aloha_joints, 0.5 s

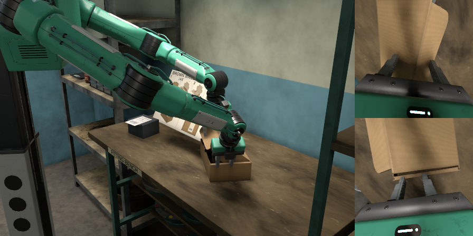R joints 60 27 -92 56 102 -52 -73, 671 -164 84, -1 42 -91, 100 2 0, 39. L joints 63 2 -86 54 65 -76 -36, 663 -31 152, 3 0 -100, -100 0 -3, 75. Torso joints 915. Base. Camera 429 -1245 669, 6 94 -35, 100 -7 -1
[1.104, 0.042, -1.508, 0.948, 1.135, -1.320, -0.624, 0.68, 1.046, 0.468, -1.607, 0.973, 1.788, -0.899, -1.274, 0.36, 0.915, 0.000, 0.000, 0.000]

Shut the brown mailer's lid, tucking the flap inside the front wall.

[1.083, 0.018, -1.521, 0.881, 1.089, -1.243, -0.641, 0.68, 1.042, 0.457, -1.609, 0.956, 1.787, -0.899, -1.274, 0.36, 0.915, 0.000, 0.000, 0.000]
